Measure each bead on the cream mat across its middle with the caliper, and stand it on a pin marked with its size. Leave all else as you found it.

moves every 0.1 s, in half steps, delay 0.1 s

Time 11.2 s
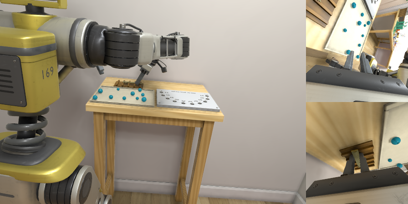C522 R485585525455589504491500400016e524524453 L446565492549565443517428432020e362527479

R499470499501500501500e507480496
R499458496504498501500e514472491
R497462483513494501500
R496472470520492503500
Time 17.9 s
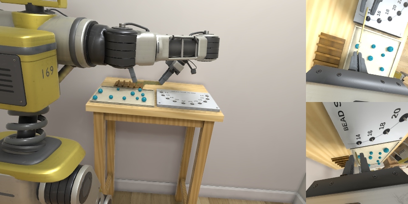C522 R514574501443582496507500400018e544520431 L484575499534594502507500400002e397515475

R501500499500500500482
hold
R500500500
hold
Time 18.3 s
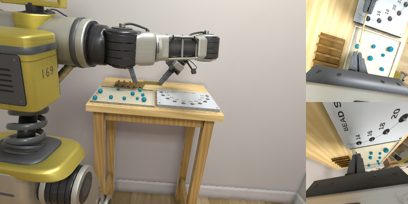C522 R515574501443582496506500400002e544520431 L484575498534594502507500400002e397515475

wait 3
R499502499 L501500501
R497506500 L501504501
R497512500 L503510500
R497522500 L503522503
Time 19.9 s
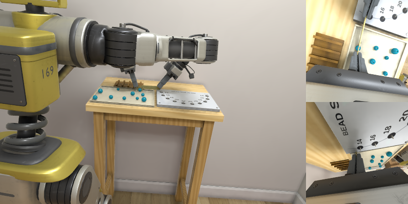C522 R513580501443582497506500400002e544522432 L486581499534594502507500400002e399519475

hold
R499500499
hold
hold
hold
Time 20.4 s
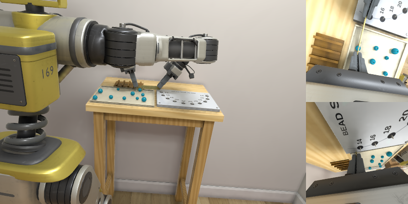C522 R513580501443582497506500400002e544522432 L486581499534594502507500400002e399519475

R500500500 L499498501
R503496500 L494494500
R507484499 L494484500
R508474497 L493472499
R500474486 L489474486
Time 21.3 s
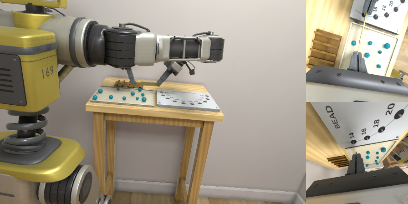C522 R510574493443582497506500400002e549520422 L480575491534594502507500400002e390512477

R483510460 L480508463e482482501
R493522482e504500487 L490520482e494494500
R499528493 L497526494e501510501
R497522500 L503522500
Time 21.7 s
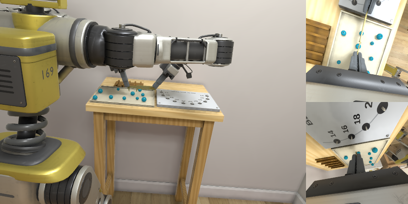C522 R507577486442581497506500400002e551520418 L476578483534594502507500400002e387511478

R494514500 L507514501
R493504499 L507506501
R493500499 L506500500
L504498501
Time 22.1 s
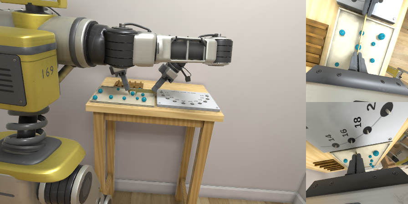C522 R506580486443582496506500400002e551521418 L477581484534594502507500400002e389512478

hold
hold
R499500499
hold
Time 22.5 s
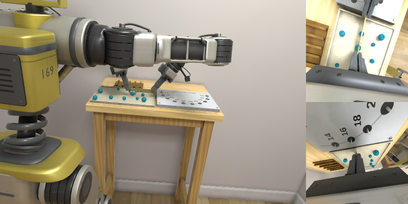C522 R506580486442582496506500400002e551521418 L478581484534594502507500400002e389512478

hold
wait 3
R500500500 L499500501
R503496500 L496496501
R506484500 L493484499
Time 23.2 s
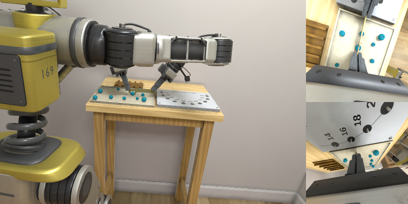C522 R506579486443582496506500400002e551520418 L478580484534594502507500400002e389512478

R510474499 L494474500
R520476497500504500500 L510476501500504500500
R530484493500508500500 L530484504500508500500
R545492489500512500500 L550492504500514500500
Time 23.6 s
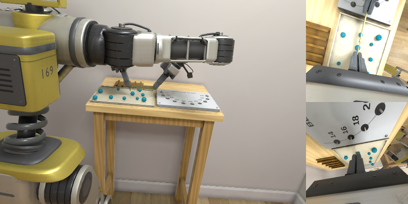C522 R510575485442582498503500400002e552519415 L480576484534594501503499400002e391511477

R552498487500516500500 L559498506500516500500
R538510490500512500500 L544510504501512499500
R517520494 L521520501
R504524499 L507524501
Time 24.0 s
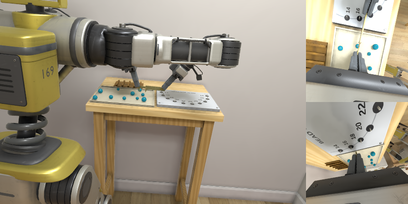C522 R518577483443582504494501400002e553520410 L489578484534594498494500400002e400515474

R499522499 L504522501
R494514500 L504514501500500500500
R492506500 L506504500
L504500501
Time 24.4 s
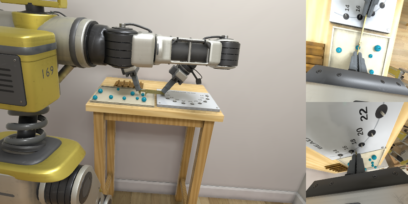C522 R517580483443582504494500400002e553521410 L490581485534594498494499400002e401517474

L504500501
R497500500
hold
hold
hold
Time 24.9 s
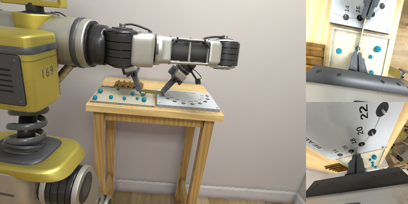C522 R517580483443582504494500400002e553521411 L490581485534594498494499400002e401517474

hold
hold
L503500500
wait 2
R500498500 L499498501
R504496499 L496496501
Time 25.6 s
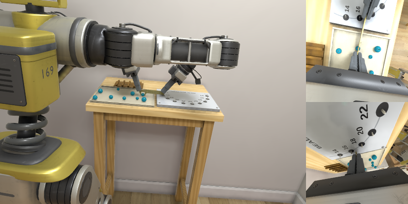C522 R517580483443582504494500400002e553521411 L490581485534594498494499400002e401517474

R507484499 L493484501
R507474496 L493474499
R506474486500496500500 L497474486500496500500
R507484473499494501500 L500482469500492500500
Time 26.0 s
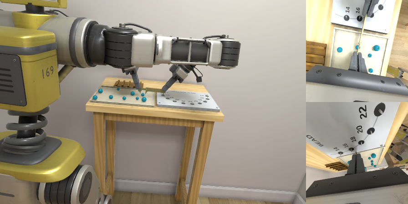C522 R518576483443582504495501400002e554520409 L489577484534594498495500400002e400514474

R511492455499488501500 L503492443500488500500
R514498441499484499500 L504498425500486500500
R511502449500486500500 L503504435500488500500
R508510466500490500500 L503510458500492500500
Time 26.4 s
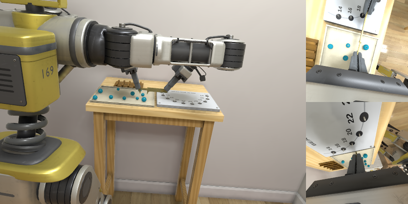C522 R520574472442582498503500400002e555520401 L490575471534594501504500400002e400509473

R504520484 L501520482500496500500
R500526494 L500526494
R496520499 L503520500
R494510500 L506510500
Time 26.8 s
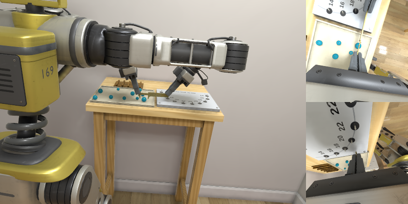C522 R521579469442582497506500400002e555521400 L490580467534594502506500400002e402511473

R493504499 L507504501
R493502499 L507502501
hold
hold
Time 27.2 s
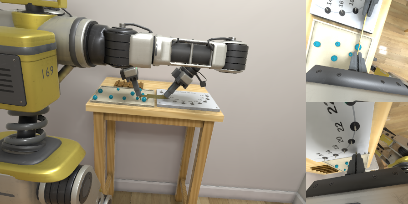C522 R520580469443582497506500400002e555521400 L491581467534594502506500400002e403511473

hold
hold
R497500500
hold
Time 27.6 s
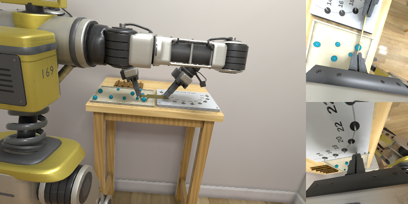C522 R520580469443582497506500400002e555521400 L491581467534594502506500400002e403511473

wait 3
R501498499 L500498500
R503496500 L497496500
R506486500 L494484500
R507476501 L490476501
R496476504 L489476506
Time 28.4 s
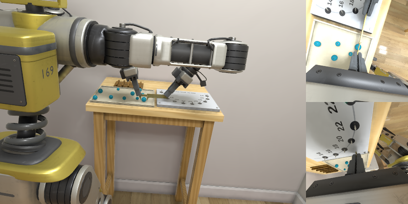C522 R520578469442582497506500400002e555521400 L490578467534594502506500400002e402509473

R479482510 L483482511
R463490517 L476490518
R458500520 L470500521
R469512514 L477512517
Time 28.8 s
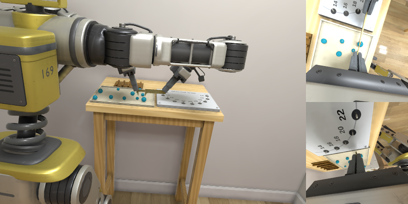C522 R515574472443582497506500400002e555520404 L486575470534594502506500400002e396508475

R486520506 L489520509
R496526501 L499524501
R497526500 L501524501
R496516499 L504516501
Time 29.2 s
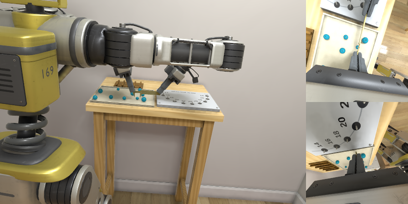C522 R512579474442582497506500400002e554522406 L484580472534594502506500400002e395511476

R496506499 L506506500
R496500499 L506502500
R496500499e501494504
Re500494503 L501500501
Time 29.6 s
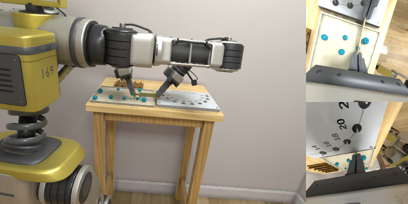C522 R511580474443582497506500400002e554521406 L485581472534594502506500400002e396511475

Le503490497
hold
hold
hold
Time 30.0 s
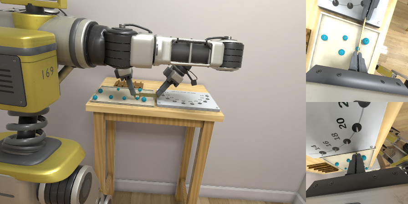C522 R511580474443582497506500400002e554521406 L485581472534594502506500400002e397510475

L503500500
hold
hold
L501500501
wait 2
R500498500 L499498501
R503496500 L494496500
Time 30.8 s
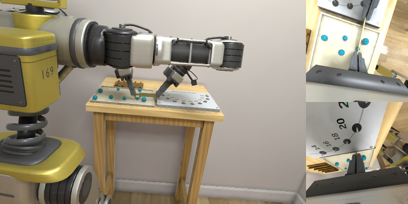C522 R511580474443582497506500400002e554521406 L485581472534594502506500400002e397510475

R506484500 L492484500
R506474500 L492474500500498500500
R492474497500496500500 L482474496500496500500
R472480497500492500500 L467480490500492500500
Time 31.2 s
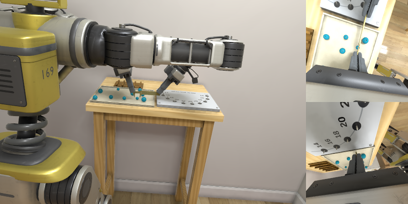C522 R512576474443582496507500400002e554520405 L483577472534594502507500400002e394507475

R449490497500486500500 L446490486500486500500
R435498497500482500500 L433498482500484500500
R449508497500486500500 L446506486500488500500
R473514499499492499500 L472514492499492501500
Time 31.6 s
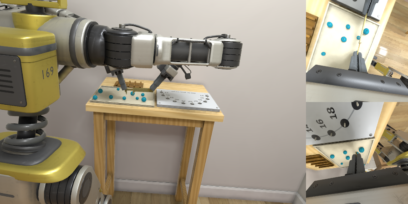C522 R500574473443582491516501401002e553520411 L471576468534594506517500401002e384502477

R490524499 L490522496
R496526499500498500500 L497526500
R496520499 L504520501501500501500
R494508497 L507508501
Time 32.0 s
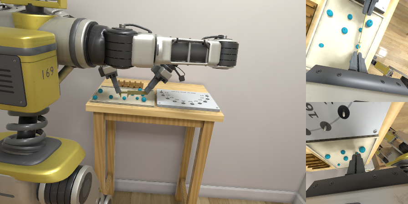C522 R498579473443582490518500402002e553521412 L469580468534594506519499402002e385504477

R494502497 L507502501
R496500499 L506500503
hold
R499500499
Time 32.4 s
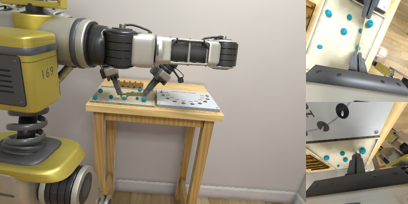C522 R497580473444582490518500402002e553522412 L471581468533594506519500402002e386504477

hold
hold
hold
R499500499
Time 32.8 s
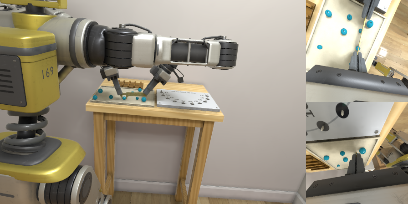C522 R497580473444582490518500402002e553522412 L471581468533594506519500402002e386504477

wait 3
R500498500 L500498500
R503496500 L497496500
R506484500e501490499 L494484500
R506474500e501488499 L489474500
R492476497500504500500e503492497 L479476499500504500500
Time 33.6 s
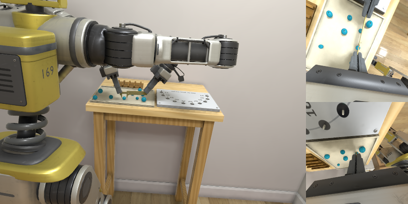C522 R498576473443582490518500402002e553520412 L469578468533594506519500402002e384502477

R473484493500508500500e501498496 L466484500500508500500
R450490487500512500500e501498496 L445490502500512500500
R438498483500514500500e503498497 L431498502500516500500
R452508486499512501500e500502503 L445508502500512500500
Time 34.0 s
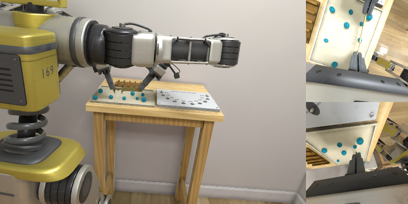C522 R488574471443582495509501400002e553519411 L458575468534594503510500400002e372500478

R473516493499506501500e500504506 L470516501500506500500
R489524497e499504507 L490524501
R494526497 L499526501
R496518499 L504520501
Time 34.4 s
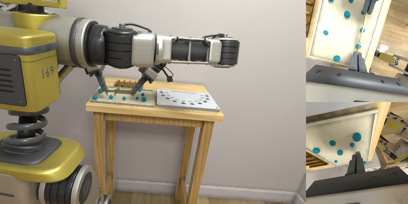C522 R485579470443582497506500400002e553520411 L455580468534594502507499400002e369503478

R493510499 L507510501
R493502499 L507502501
R494500497 L506500500
hold
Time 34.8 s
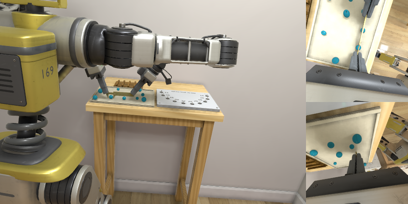C522 R483580470442582497506500400002e553521412 L456581468534594502507499400002e370504479

hold
L501500501
hold
hold
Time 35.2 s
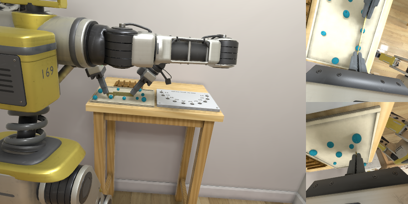C522 R483580470443582497506500400002e553521412 L456581468534594502507499400002e371504479

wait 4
R500498500 L499498501
R503496500 L496496501
R507484499 L493484501
R507472499 L490474499
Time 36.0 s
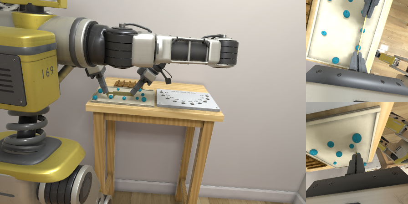C522 R484579470442582497506500400002e553520412 L455580468534594502507499400002e370503478

R492474494 L482474496
R472482489 L467482490
R449490480 L445490482
R435496475 L429496475
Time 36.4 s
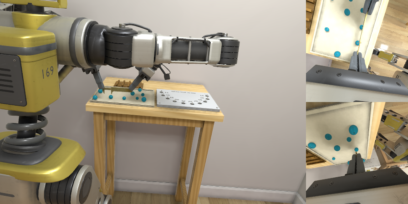C522 R478574468442582497506500400002e553519412 L448575466534594502507499400002e362500477

R442502479 L439502479
R460508486 L460508486
R483520492 L482518493
R494526497 L496526499e506506503
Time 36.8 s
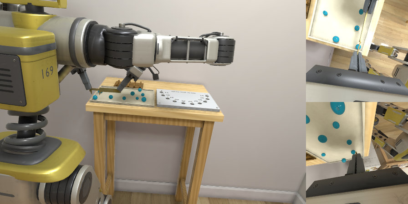C522 R469576464442582497506500400002e551520416 L438577462534594502507499400002e353501476

R497520500 L503520503501500501500
R494510500 L506510503
R493504499 L506504500
R493500499 L506502500
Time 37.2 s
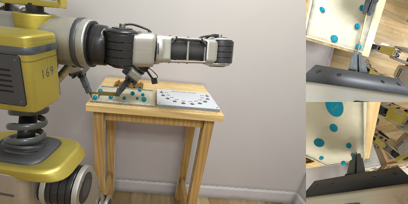C522 R468579464442582497506500400002e551521417 L439580462534594502507500400002e355501476

hold
L503500500
R499500499
hold
L501500501
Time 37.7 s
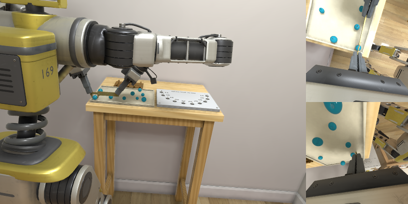C522 R468579464442582497506500400002e551521418 L440580462534594502507500400002e356501476

hold
hold
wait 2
R501498499 L499500501
R504496499 L496496501
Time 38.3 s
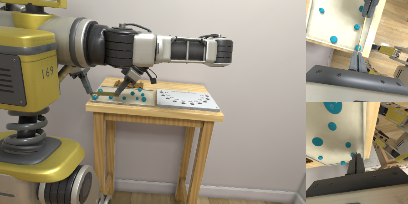C522 R468579464442582497506500400002e551521418 L440580462534594502507500400002e356501476

R506486500 L493486501
R507478501 L493478501
R506478514e497486506 L496478513e492492494
R503484531 L499484533e487496496
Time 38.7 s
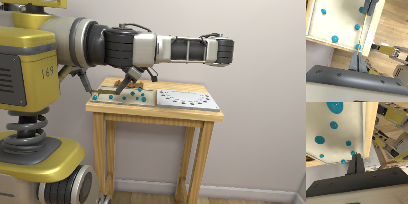C522 R469576465442582497506500400002e551519417 L439577463534594502507500400002e354500475

R503492557 L500492559e486504497
R506498576 L502498578e489512500
R506500576 L502502578
R503502562 L502504564
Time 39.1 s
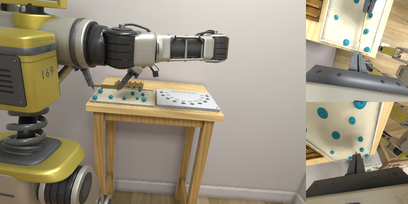C522 R470574478442582496506500400002e547519427 L439575476534594502507500400002e352502475

R501510535 L500512537
R501520513 L500520514
R499522501 L500520503
R497516500 L503516500
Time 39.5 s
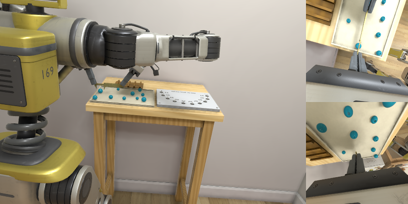C522 R470577485442582497506500400002e545521430 L439578483534594502507500400002e352505476

R494508497 L506510500
R493502499 L507504501
R493500499 L507500501
hold
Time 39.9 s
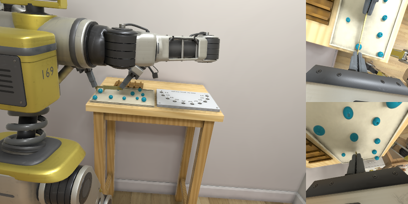C522 R469579485443582497506500400002e544521431 L440580483534594502507500400002e354505477

hold
hold
hold
hold
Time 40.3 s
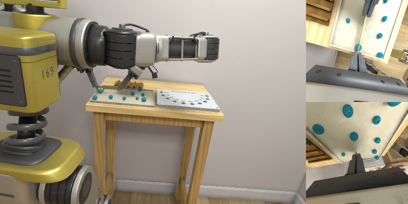C522 R469579485443582497506500400002e544521431 L441580483534594502507500400002e354505477

R499500499
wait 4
R501498499 L499500501
R504496499 L496496501
R506488500 L494488500
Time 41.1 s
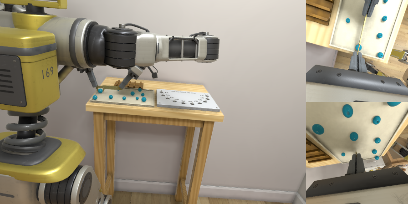C522 R469579485443582497506500400002e545521431 L440580483534594502507500400002e353505477

R510478501 L496478501
R517478508 L506478508
R527484518 L523486520
R545494534 L547494535
